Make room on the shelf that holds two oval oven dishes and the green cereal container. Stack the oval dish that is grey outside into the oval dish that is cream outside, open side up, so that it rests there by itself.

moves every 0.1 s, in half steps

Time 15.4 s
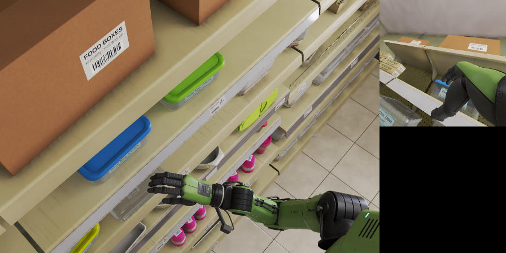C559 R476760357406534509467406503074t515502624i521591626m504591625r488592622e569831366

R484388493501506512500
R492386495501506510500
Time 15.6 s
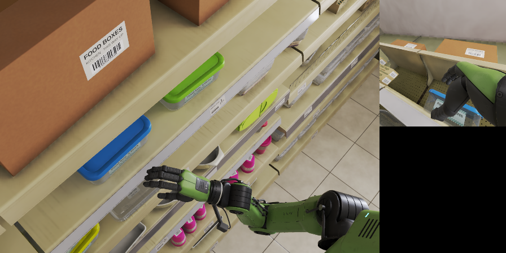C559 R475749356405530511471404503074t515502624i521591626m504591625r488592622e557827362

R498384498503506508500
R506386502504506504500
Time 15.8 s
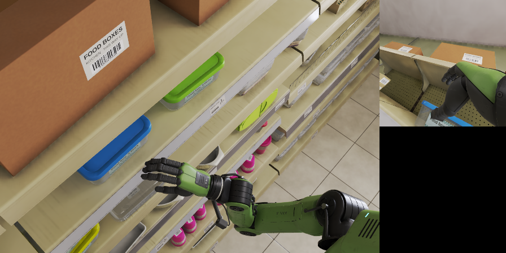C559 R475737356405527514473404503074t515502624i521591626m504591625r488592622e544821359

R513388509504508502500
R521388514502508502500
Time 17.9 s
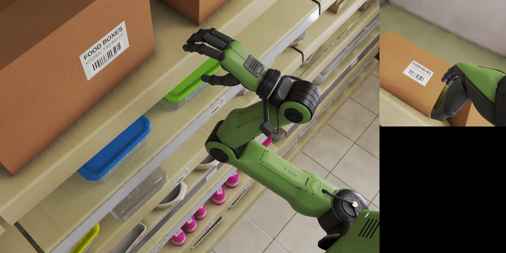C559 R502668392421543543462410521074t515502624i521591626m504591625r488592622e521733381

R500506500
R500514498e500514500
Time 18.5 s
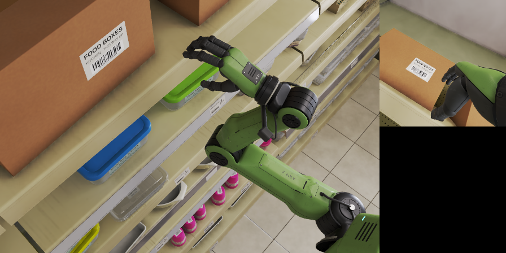C559 R502674392421543543462410521074t515502624i521591626m504591625r488592622e521739381

R500546500e500544500
R500552500e500550502
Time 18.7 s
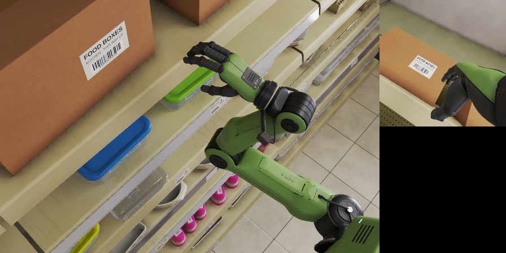C559 R502679392421543543462410521074t515502624i521591626m504591625r488592622e521744381

R500558500e500556502
R500552500e500550502
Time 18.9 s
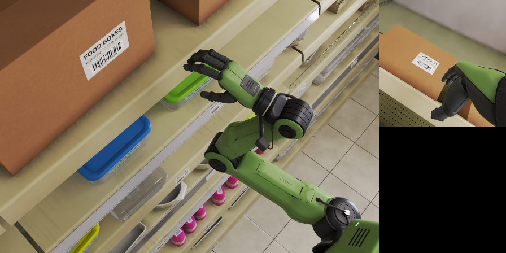C559 R502685392421543544462410521074t515502624i521591626m504591625r488592622e521750381

R500548500e500548500
R500546500e500546500
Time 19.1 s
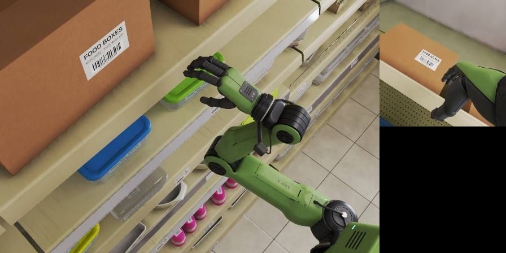C559 R502690392421543544462410521074t515502624i521591626m504591625r488592622e521755381

R500548500e500548500
R500548500e500546500
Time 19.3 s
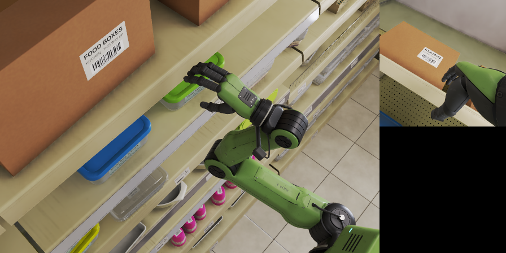C559 R502695392421543544462410521074t515502624i521591626m504591625r488592622e521760381

R500546500e500546500
R500546500e500546500
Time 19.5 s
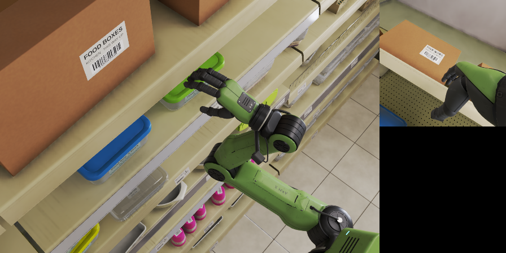C559 R502700392421543544462410521074t515502624i521591626m504591625r488592622e521765381

R502546500e500546500
R502548500e500546500
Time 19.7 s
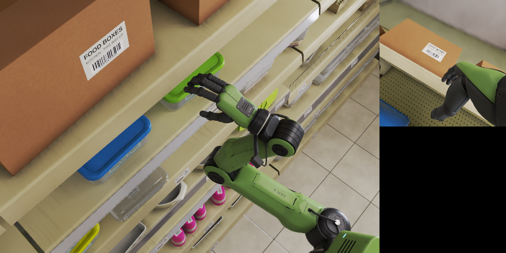C559 R502705392421543544462410521074t515502624i521591626m504591625r488592622e521770381

R500550500e500548500
R500550500e500548500
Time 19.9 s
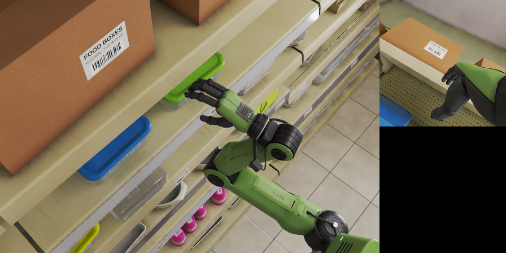C559 R502708392421543544462410521074t515502624i521591626m504591625r488592622e521775381

R500550500e500548500
R500546500e500544500
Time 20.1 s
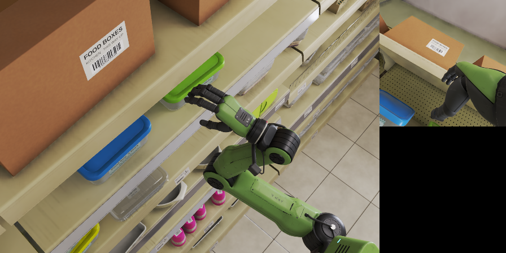C559 R502715392421543544462410521074t515502624i521591626m504591625r488592622e521780381

R500546500e500544500
R500548500e500546500
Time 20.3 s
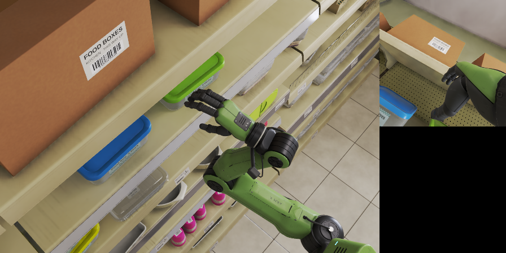C559 R502720392421543544462410521074t515502624i521591626m504591625r488592622e521785381

R500548500e500548500
R500548500e500548500
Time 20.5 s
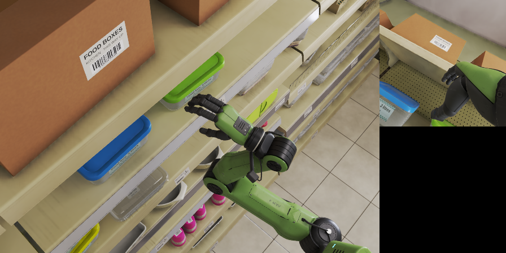C559 R502724392421543544462410521074t515502624i521591626m504591625r488592622e521790381

R500548500e500548500
R500548500e500548500
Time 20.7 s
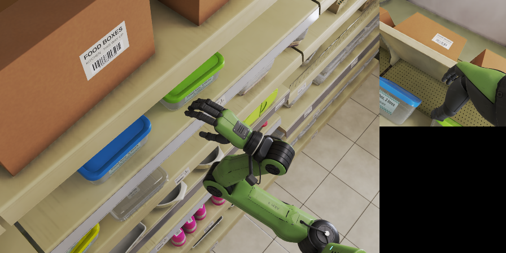C559 R502730392421543544462410521074t515502624i521591626m504591625r488592622e521795381

R500548500e500548500
R500548500e500546500
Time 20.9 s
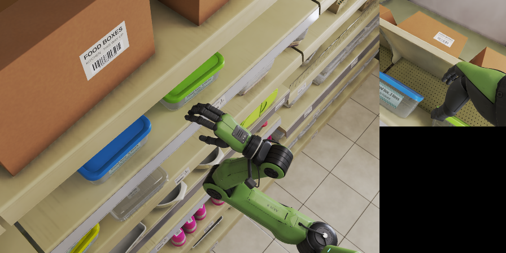C559 R502734392421543544462410521074t515502624i521591626m504591625r488592622e521800381

R500546500e500544500
R500546500e500546500
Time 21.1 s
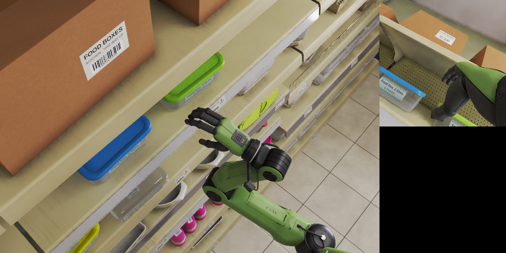C559 R502740392421543544462410521074t515502624i521591626m504591625r488592622e521805381

R502548500e500548500
R500550500e500548500
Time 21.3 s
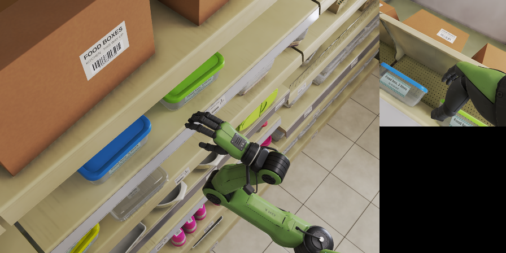C559 R502745392421543544462410521074t515502624i521591626m504591625r488592622e521810381

R500548500e500546500
R500546500e500546500
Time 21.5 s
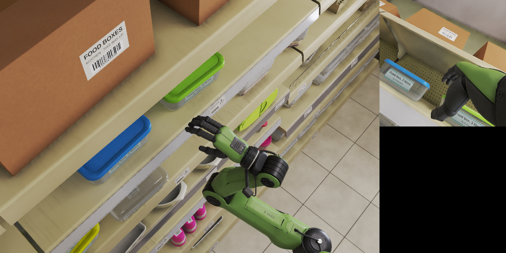C559 R502750392421543544462410521074t515502624i521591626m504591625r488592622e521815381

R500548500e500546500
R500548500e500548500
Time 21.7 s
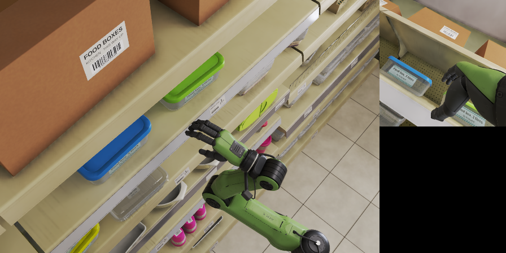C559 R502755392421543544462410521074t515502624i521591626m504591625r488592622e521820381

R500548500e500546500
R500544500e500542500
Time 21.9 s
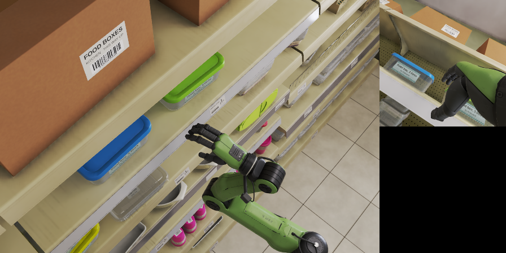C559 R502760392421543544462410521074t515502624i521591626m504591625r488592622e521825381

R500538500e500538498
R500530500e500532498
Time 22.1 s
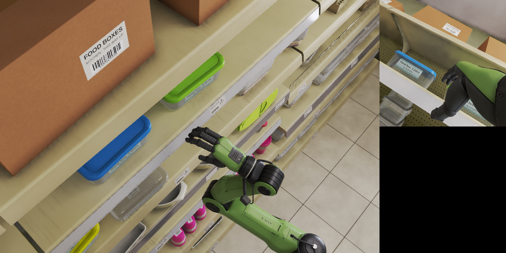C559 R502764392421543543462410521074t515502624i521591626m504591625r488592622e521829381

R502524500e500524498
R502518498
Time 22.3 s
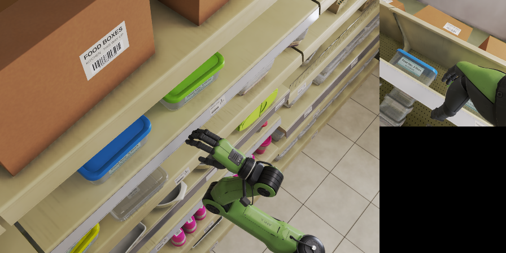C559 R502766392421543543462410521074t515502624i521591626m504591625r488592622e521832381

R500512498
hold
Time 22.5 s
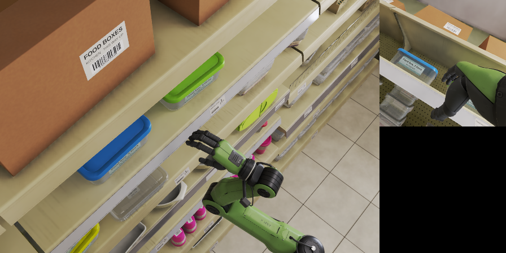C559 R502767392421543543462410521074t515502624i521591626m504591625r488592622e521833381

hold
hold
R500502500
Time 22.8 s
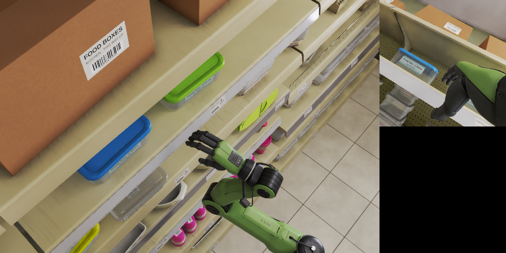C559 R502768392421543543462410521074t515502624i521591626m504591625r488592622e521833381

R500506500e500506498
R500512500e500512498
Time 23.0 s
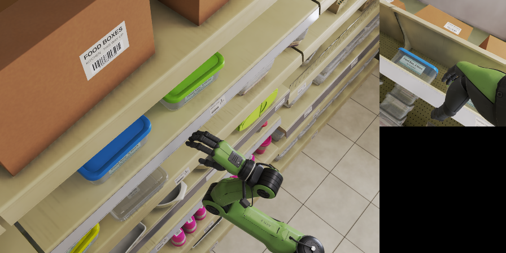C559 R502769392421543543462410521074t515502624i521591626m504591625r488592622e521833381

R500518500e500518498
R500522500e500522500
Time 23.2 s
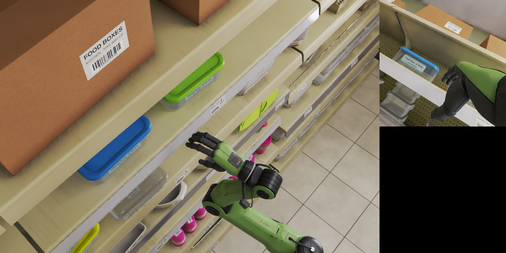C559 R502771392421543543462410521074t515502624i521591626m504591625r488592622e521835381

R500530498e500530500
R500538500e500538500
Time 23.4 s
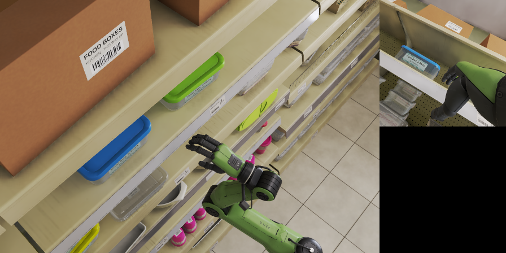C559 R502774392421543543462410521074t515502624i521591626m504591625r488592622e521838381

R500546500e500544500
R500550500e500550500
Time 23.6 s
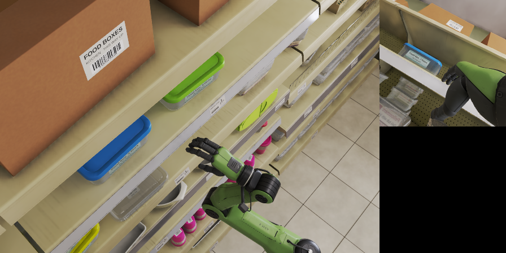C559 R502779392421543543462410521074t515502624i521591626m504591625r488592622e521843381

R500554500e500552502
R500556500e500556502
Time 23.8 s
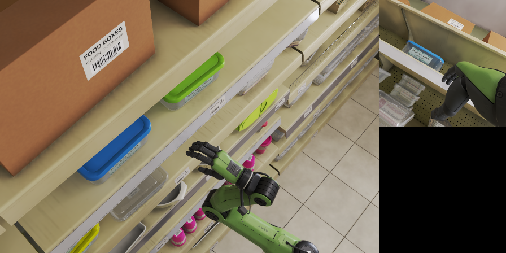C559 R502785392421543543462410521074t515502624i521591626m504591625r488592622e521848381

R500554500e500552502
R500550500e500548500
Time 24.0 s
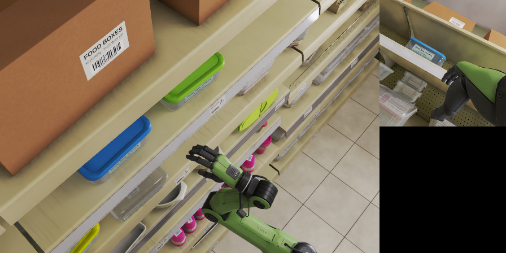C559 R502790392421543544462410521074t515502624i521591626m504591625r488592622e521854381

R500550500e500548500
R500548500e500546500
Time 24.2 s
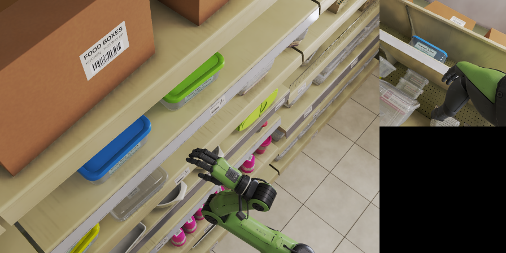C559 R502795392421543544462410521074t515502624i521591626m504591625r488592622e521859381

R500546500e500546500
R500544500e500544500
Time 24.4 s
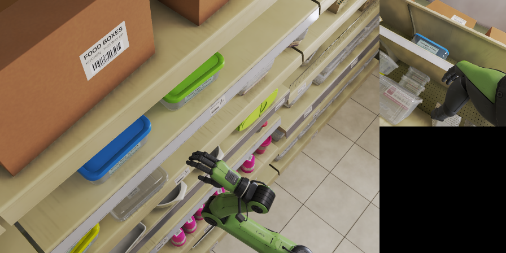C559 R502800392421543544462410521074t515502624i521591626m504591625r488592622e521864381

R500546500e500546500
R500548500e500546500
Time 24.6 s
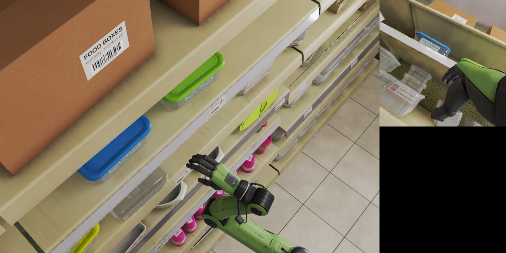C559 R502805392421543544462410521074t515502624i521591626m504591625r488592622e521869381

R500548500e500548500
R500548500e500548500
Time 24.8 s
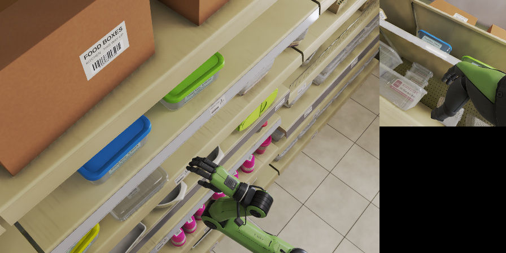C559 R502810392421543544462410521074t515502624i521591626m504591625r488592622e521874381

R500550500e500548500
R500550500e500548502
